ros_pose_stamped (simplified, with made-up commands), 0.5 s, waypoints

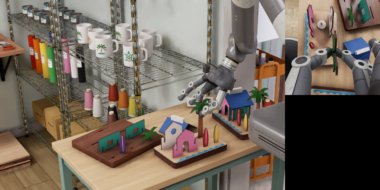R 472 99 134, 10 54 -83, 99 -1 12, 0, tips 0 -12 175, 30 94 176, 0 11 178, -30 95 176. Camera -804 1005 837, 82 -43 -38, -48 -88 -4
pose: {position: {x: 0.4723, y: 0.0995, z: 0.1343}, orientation: {x: -0.668, y: -0.686, z: -0.241, w: 0.159}}
gripper: {position: 0.0002}
thumb: {thumb_x: 0.0000, thumb_y: -0.0122, thumb_z: 0.1750}
index: {index_x: 0.0303, index_y: 0.0942, index_z: 0.1759}
middle: {middle_x: 0.0000, middle_y: 0.0113, middle_z: 0.1783}
ring: {ring_x: -0.0303, ring_y: 0.0952, ring_z: 0.1758}

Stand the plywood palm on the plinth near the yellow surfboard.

pose: {position: {x: 0.4730, y: 0.1006, z: 0.1718}, orientation: {x: -0.669, y: -0.686, z: -0.240, w: 0.159}}
gripper: {position: 0.0185}
thumb: {thumb_x: 0.0000, thumb_y: -0.0224, thumb_z: 0.1759}
index: {index_x: 0.0303, index_y: 0.1142, index_z: 0.1648}
middle: {middle_x: 0.0000, middle_y: 0.0203, middle_z: 0.1780}
ring: {ring_x: -0.0303, ring_y: 0.1136, ring_z: 0.1657}
